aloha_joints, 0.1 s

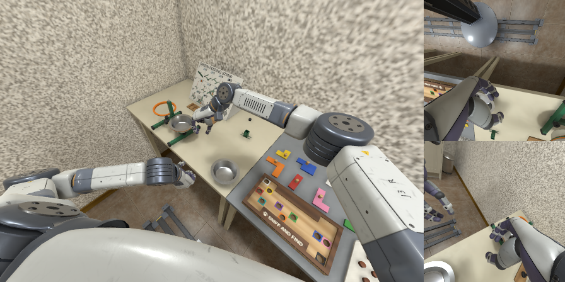R joints 84 -5 -93 55 110 -54 -41, 555 197 1104, -1 0 -100, -6 100 0, 30, tips 15 24 124, 24 69 126, 6 70 126, -10 40 66, -21 39 60. L joints 18 60 -53 141 27 -80 -91, 393 224 1023, 86 14 -49, 42 35 84, 34, tips 15 -22 124, 24 -71 125, 7 -71 125, -9 -40 66, -22 -39 60. Torso joints 870. Base. Head 17 50. Camera 124 22 1578, 62 19 -76, 29 -96 0
[0.322, 1.040, -0.927, 2.456, 0.465, -1.388, -1.586, 0.36, 0.015, -0.022, 0.124, 0.024, -0.071, 0.125, 0.007, -0.071, 0.125, -0.009, -0.040, 0.066, -0.022, -0.039, 0.060, 1.462, -0.090, -1.630, 0.964, 1.927, -0.948, -0.722, 0.31, 0.015, 0.024, 0.124, 0.024, 0.069, 0.126, 0.006, 0.070, 0.126, -0.010, 0.040, 0.066, -0.021, 0.039, 0.060, 0.870, 0.000, 0.000, 0.000, 0.291, 0.865]

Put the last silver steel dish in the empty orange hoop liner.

[0.333, 1.048, -0.863, 2.405, 0.637, -1.312, -1.549, 0.36, 0.014, -0.021, 0.124, 0.024, -0.072, 0.125, 0.007, -0.072, 0.125, -0.009, -0.040, 0.066, -0.021, -0.039, 0.060, 1.462, -0.090, -1.629, 0.964, 1.927, -0.948, -0.722, 0.31, 0.015, 0.024, 0.124, 0.024, 0.069, 0.126, 0.007, 0.069, 0.125, -0.010, 0.040, 0.066, -0.021, 0.039, 0.059, 0.870, 0.000, 0.000, 0.000, 0.291, 0.865]
